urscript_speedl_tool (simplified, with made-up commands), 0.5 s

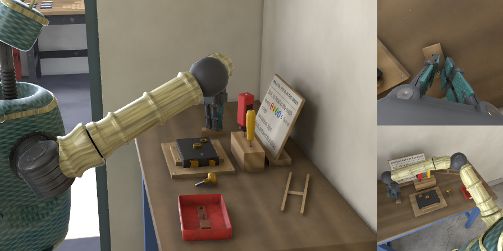R 95 811 2123, 0 100 0, 60 0 80, 16. Base. Camera 852, 0 36 93, 100 0 0

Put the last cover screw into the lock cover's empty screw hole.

speedl(in_tool([0.000, -0.001, 0.001, 0.00, 0.00, 0.00]), a=5)
rq_move(255)
set_base([0.000, 0.000, 0.000])
